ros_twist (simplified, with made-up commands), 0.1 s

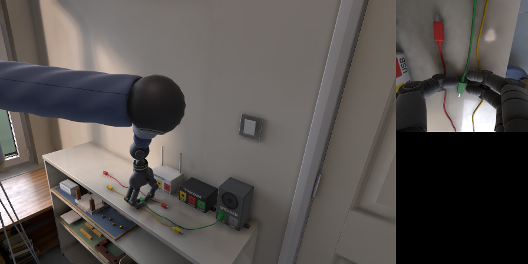R 576 -352 2, 7 3 -100, -100 -7 -7, 14, tips 0 -19 157, 15 18 158, -15 19 159. Camera 111 -1080 652, 69 64 -34, 69 -72 6

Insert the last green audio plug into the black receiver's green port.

twist: {linear: {x: 0.000, y: 0.000, z: 0.000}, angular: {x: 0.00, y: 0.00, z: 0.00}}
gripper: {position: 0.000}
thumb: {thumb_x: 0.000, thumb_y: 0.061, thumb_z: -0.037}
index: {index_x: 0.000, index_y: -0.055, index_z: -0.033}
middle: {middle_x: 0.000, middle_y: -0.055, middle_z: -0.032}
